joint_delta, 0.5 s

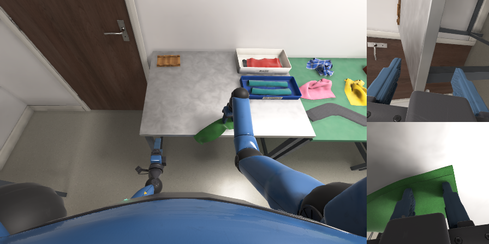R joints 5 24 68 0 -91 -20, 576 -260 16, 1 0 -100, 25 -97 0, 44. L joints -35 -25 91 -93 -33 16, 419 130 9, 95 1 -31, -31 0 -95, 80. Torso joints 771. Base. Head 0 60. Camera 96 1 830, 50 0 -87, 0 -100 0

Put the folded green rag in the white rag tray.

R475499498502501525500 L499501500502499498500 B500479500
